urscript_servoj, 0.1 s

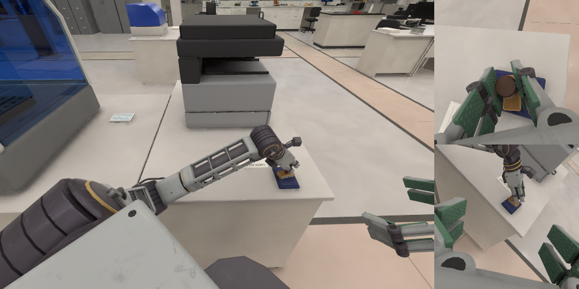R joints 35 41 -25 137 -108 77 -15, 459 -39 273, 35 73 -59, 94 -27 22, 112. L joints 21 34 -22 113 -148 75 15, 646 207 77, 64 -21 -74, -30 -95 0, 25. Torso joints 242. Camera 87 59 589, 56 53 -63, 69 -73 0
servoj([0.6029, 0.7148, -0.4320, 2.3839, -1.8867, 1.3363, -0.2532]) # right
rq_move(0) # right
servoj([0.3715, 0.5928, -0.3843, 1.9718, -2.5808, 1.3059, 0.2673]) # left
rq_move(198) # left
set_torso([0.242])

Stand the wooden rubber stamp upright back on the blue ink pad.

servoj([0.6033, 0.7143, -0.4326, 2.3830, -1.8869, 1.3364, -0.2534]) # right
servoj([0.3700, 0.5924, -0.3850, 1.9682, -2.5795, 1.3048, 0.2671]) # left
rq_move(255) # left
